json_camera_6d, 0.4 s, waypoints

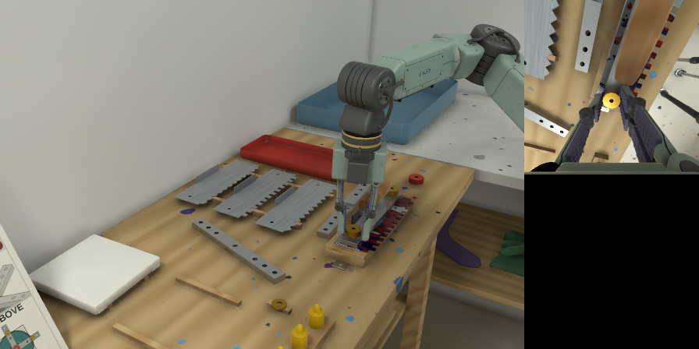R 159 86 956, 0 90 43, 97 10 -20, 28. Base. Camera 1366, 0 -90 -43
{"arm": {"position": [0.159, 0.086, 0.956], "rotation": [0.224, -0.414, 0.882, 0.974, 0.099, -0.201], "gripper": 0.028}, "base": [0.000, 0.000, 0.000]}

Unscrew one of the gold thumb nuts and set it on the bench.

{"arm": {"position": [0.159, 0.086, 0.956], "rotation": [-0.581, -0.349, 0.735, 0.814, -0.250, 0.524], "gripper": 0.000}, "base": [0.000, 0.000, 0.000]}
